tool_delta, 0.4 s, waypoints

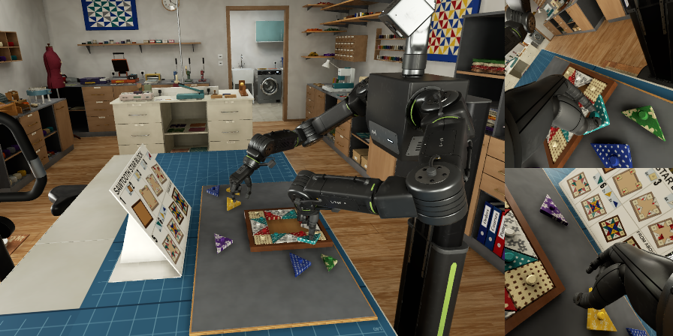R -50 524 1161, 0 100 0, -87 0 -50, 24, tips 12 14 104, 13 64 106, 6 37 62, -9 35 54, -18 33 50. L 160 514 888, 0 100 0, -26 0 -97, 4, tips 13 -26 105, 14 -48 106, 5 -37 55, -9 -35 48, -18 -34 44. Base. Camera 597, -1 33 94, 100 2 0

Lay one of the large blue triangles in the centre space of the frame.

R361501506500500505499t501500500i500500500m500500500r500499501l501500500 L490424503500500568496t501492498i501508498m500500501r500500500l500500500 B500500500
